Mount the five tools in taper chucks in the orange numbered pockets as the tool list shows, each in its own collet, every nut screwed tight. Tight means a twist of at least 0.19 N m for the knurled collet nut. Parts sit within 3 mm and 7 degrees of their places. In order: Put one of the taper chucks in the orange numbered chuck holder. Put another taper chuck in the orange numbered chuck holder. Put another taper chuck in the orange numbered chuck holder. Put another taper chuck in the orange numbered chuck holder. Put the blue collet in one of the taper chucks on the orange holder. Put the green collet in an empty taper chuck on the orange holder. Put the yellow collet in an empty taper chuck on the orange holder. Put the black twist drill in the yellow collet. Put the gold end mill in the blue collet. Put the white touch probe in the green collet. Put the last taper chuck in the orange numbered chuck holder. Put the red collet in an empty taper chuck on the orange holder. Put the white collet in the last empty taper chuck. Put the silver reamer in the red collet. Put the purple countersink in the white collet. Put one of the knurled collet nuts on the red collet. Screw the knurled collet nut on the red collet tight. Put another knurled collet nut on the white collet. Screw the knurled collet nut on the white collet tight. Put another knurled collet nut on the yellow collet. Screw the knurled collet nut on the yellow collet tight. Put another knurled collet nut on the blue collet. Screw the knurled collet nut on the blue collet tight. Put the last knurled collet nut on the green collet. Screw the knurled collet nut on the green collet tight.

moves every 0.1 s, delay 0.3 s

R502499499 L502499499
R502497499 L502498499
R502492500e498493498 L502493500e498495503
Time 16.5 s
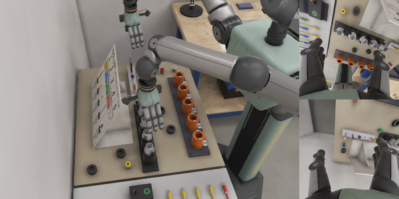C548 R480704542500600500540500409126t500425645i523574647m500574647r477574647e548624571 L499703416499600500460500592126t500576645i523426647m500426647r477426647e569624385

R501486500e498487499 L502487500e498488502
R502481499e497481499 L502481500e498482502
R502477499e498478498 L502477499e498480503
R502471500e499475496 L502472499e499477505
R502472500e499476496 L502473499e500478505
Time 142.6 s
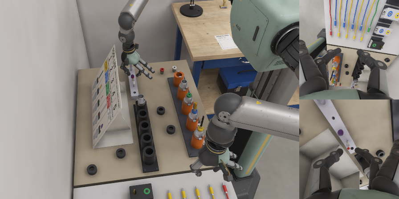C548 R480741514508600498596491473030t500475645i523603629m500522646r477602629e514628563 L548704356500600501403500476041t500530645i523398629m500472646r477397629e615620330

hold
R501499500
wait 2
R501508500
R501518499t500501500m500499500
R502524500m500500501
R502526501t500503500i500499501m500495499r500499501
R502522501t500500501i500501500m500499500r500500499
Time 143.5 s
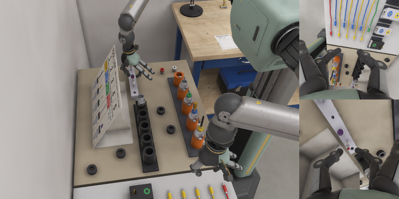C548 R480744513508600498596491473030t500475645i523603629m500522646r477602629e513629563 L548704356500600500403500476041t500530645i523398629m500472646r477397629e615620330

R501515501t500503501m500496500
R501506500t500504500m500496500r500501499
Rt500505500i500499501
R501499501t500506500m500495500
Rt500505500m500496500
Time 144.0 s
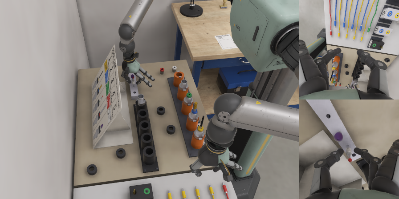C548 R480755513508600498596491473025t500477645i523603629m500520647r477601629e512636559 L548704356500600500403500476041t500530645i523398629m500472646r477397629e615620330

Rt500505500m500496500
Rt500505500m500495500
Rt500505500m500495500
Rt500504499m500495498r500499501
Rt500508496i500497502m500487494r500495505
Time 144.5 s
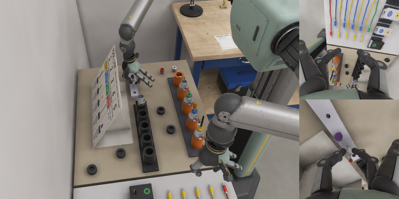C548 R480755513508600498596491473012t500484645i523602630m500514647r477603629e512637559 L548704356500600501403500476041t500530645i523398629m500472646r477397629e615620330

Rt500512494i500494505m500481490r500494505
R501498501i500493505r500494505
R501487501t500513494i500494505m500481491r500494505
R503475500t500513495i500494505r500494505
R510469495i500493504r500493505
R520466490500499500500i500493504
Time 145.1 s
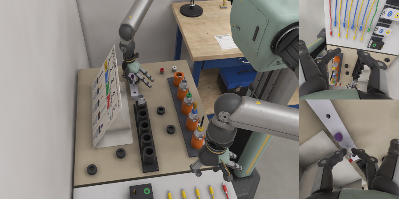C548 R480755513508600498596491473008t500486645i523597633m500512646r477597634e512636559 L548704356500600501403500476041t500530645i523398629m500472646r477397629e615620330

R533471482500498500500
R544478476500498500500i500493504r500496503
R550480473500498500500i500493504r500495503e498489492
R552479471500497499500e496489488
R553479471500497499500i500494503r500499500e495493485
